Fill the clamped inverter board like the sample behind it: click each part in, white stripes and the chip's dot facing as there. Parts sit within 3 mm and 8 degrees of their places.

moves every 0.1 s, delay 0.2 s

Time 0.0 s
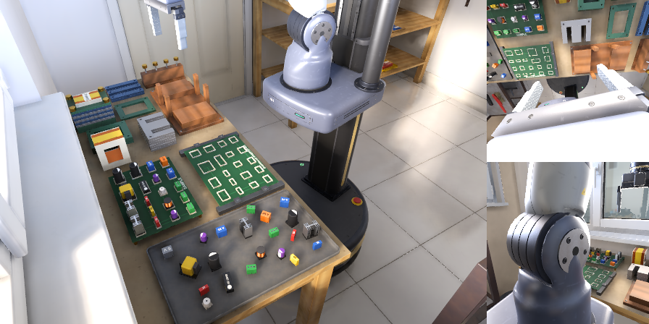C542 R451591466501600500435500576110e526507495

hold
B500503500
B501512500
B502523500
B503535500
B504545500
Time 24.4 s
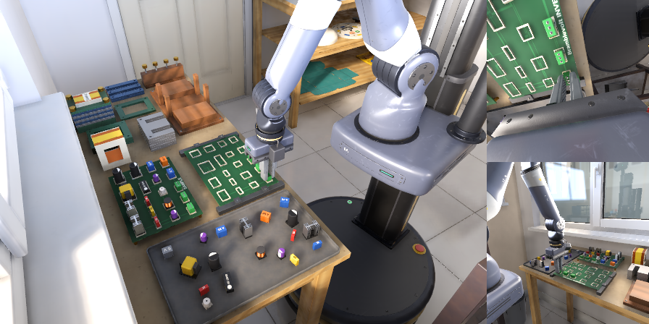C542 R512661415500600501587500548012e540522423

hold
R500498501
R500491500
R500482498
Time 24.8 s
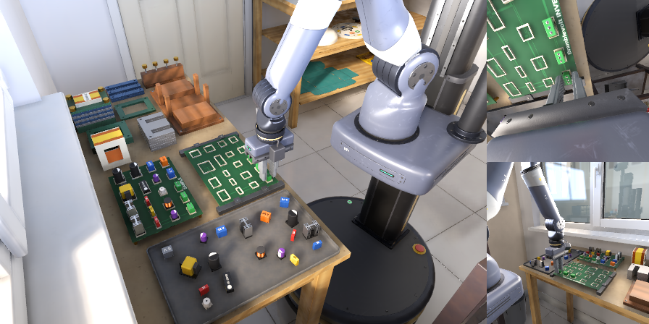C542 R512661415500600501587500548019e540522423

R496475487500501500500
R491472472500502500506
R486476455500504500500
R482482443500506500500
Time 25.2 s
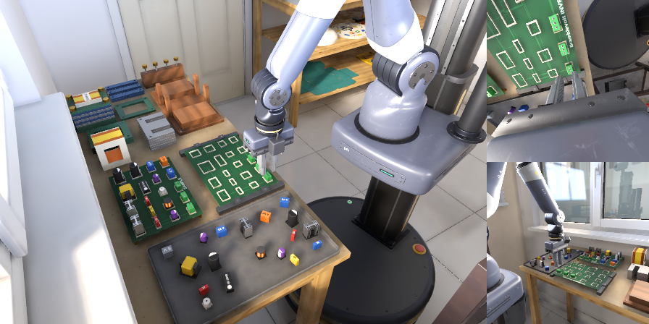C542 R511652411500600501588500547020e546518423

R480490438499506499500
R479495436499506499500
R479500436499506500500
R479504437499506501500
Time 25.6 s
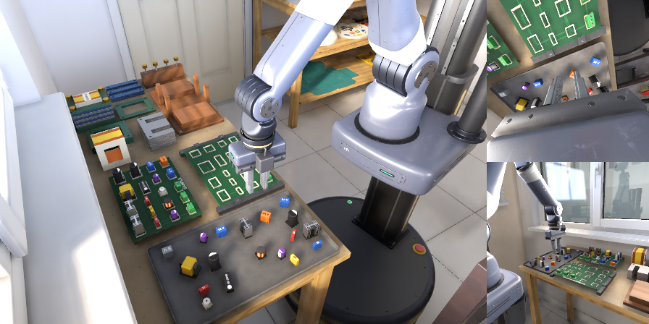C542 R502645382500600501592499539025e547521411

R479509436499506500500
R480515439499506500500
R482523447499506500500
R486528458499504501500
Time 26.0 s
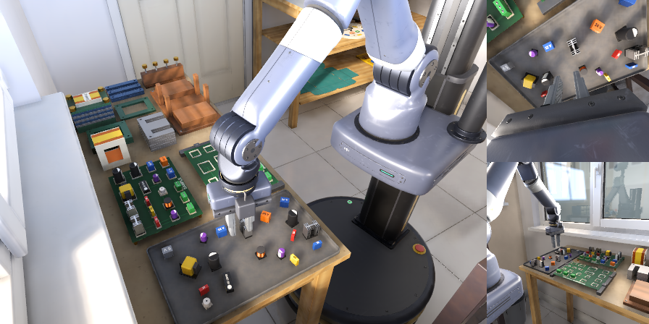C542 R494648358501600501595499532025e543530399

R492526475499502501500
R496520490
R499510499
R500503501499500500500
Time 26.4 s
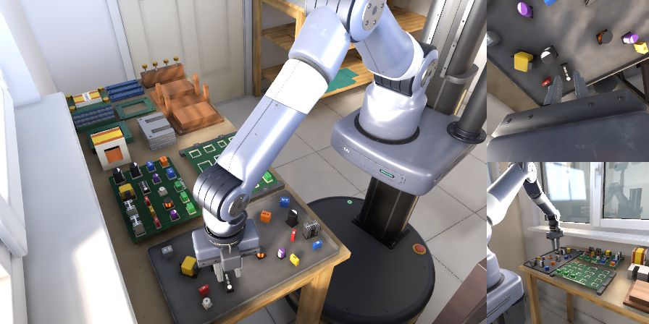C542 R489659342500600501596500526025e537545387

hold
hold
hold
hold
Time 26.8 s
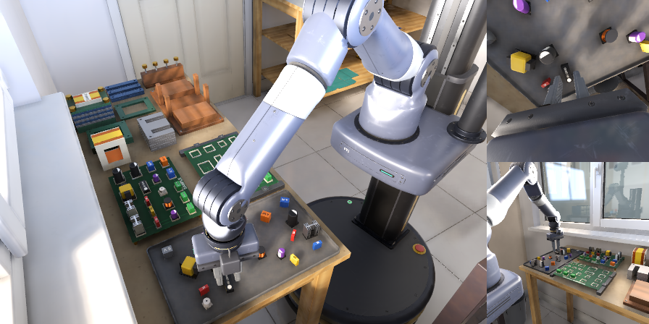C542 R489661342500600500596500526025e536547386

R500499502
hold
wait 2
R500504501
R500508502
